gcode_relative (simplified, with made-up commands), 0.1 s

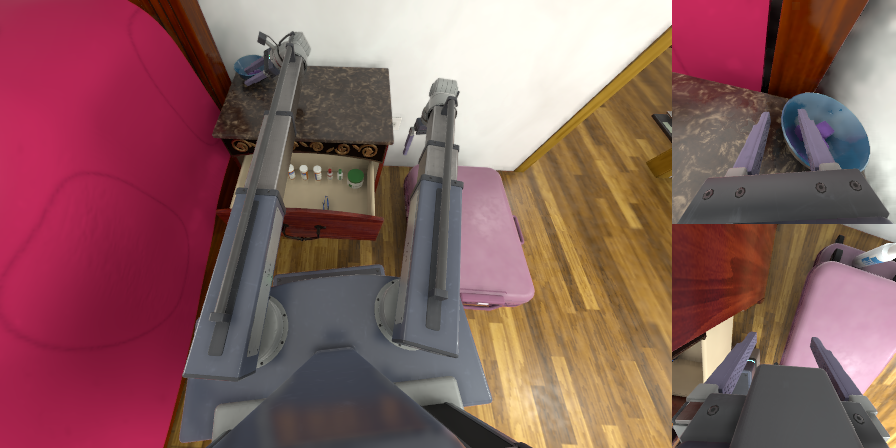R 620 -378 202, 0 0 -100, 0 -100 0, 80. L 931 235 330, 17 87 -46, 95 -2 31, 40. Camera 22 -7 880, 43 -4 -90, -10 -99 0

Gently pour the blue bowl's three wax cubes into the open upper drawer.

T2 G91 G1 X-0.4 Y-0.1 Z0.3 A-0.1 B-0.1 C0.0 S4.0
